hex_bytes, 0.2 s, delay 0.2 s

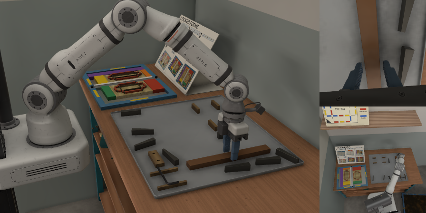R 221 661 1040, -1 100 0, 33 0 -94, 40. Base. Camera 692, 0 43 90, 100 1 0

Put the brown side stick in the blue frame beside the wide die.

800800800800800800C7C800800800
